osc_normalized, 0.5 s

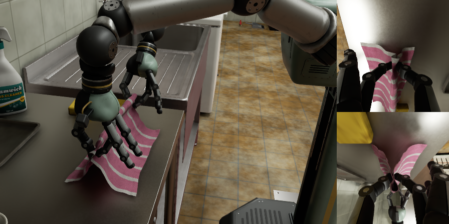R 594 346 97, 11 66 -74, -99 8 -7, 0, tips 0 -7 146, 23 78 145, 0 9 148, -23 78 145. L 611 612 100, 5 1 -100, 100 -8 5, 0, tips 0 13 145, 23 -84 143, 0 -4 147, -23 -87 141. Camera 381 1247 529, 11 -89 -45, -99 -14 4

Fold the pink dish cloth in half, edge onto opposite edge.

[0.311, -0.022, 0.377, 0.017, -0.393, 0.015, 1.00, 0.000, 0.000, 0.000, 0.000, 0.000, 0.000, 0.000, 0.000, 0.000, 0.000, 0.000, 0.000, 0.315, -0.025, 0.401, -0.035, -0.327, 0.005, 0.99, 0.000, 0.000, 0.000, 0.000, 0.000, 0.000, 0.000, 0.000, 0.000, 0.000, 0.000, 0.000]
